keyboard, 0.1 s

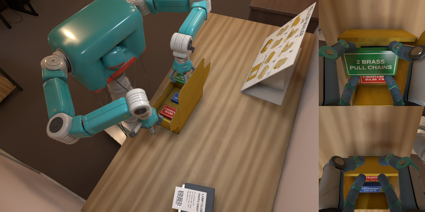R -124 803 432, 8 99 13, -22 -11 97, 34, tips 0 -24 123, 23 0 123, 0 23 123, -24 0 123. L 18 809 672, 1 100 0, 97 -1 22, 71, tips 0 43 123, 41 0 123, 0 -41 123, -39 0 123. Base. Camera 939, -10 83 54, 99 12 0

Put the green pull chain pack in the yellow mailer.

L> a3 f1 s13 x15
